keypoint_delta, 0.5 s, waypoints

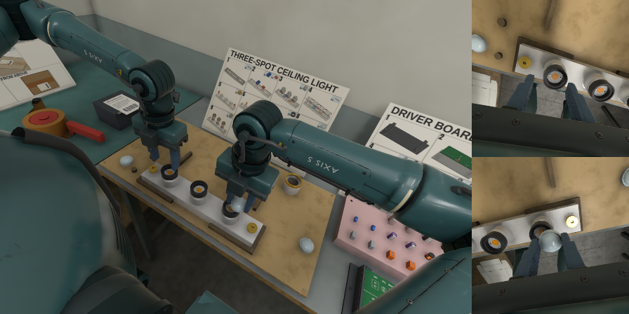R 60 399 270, 0 100 0, 86 0 -50, 34. L -125 404 379, 1 100 0, 91 -1 -42, 51. Base. Camera 512, 9 70 71, 99 -13 0

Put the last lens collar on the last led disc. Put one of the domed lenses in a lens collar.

R488503510528500481469500515 L402520555501501508495500494 B500500500
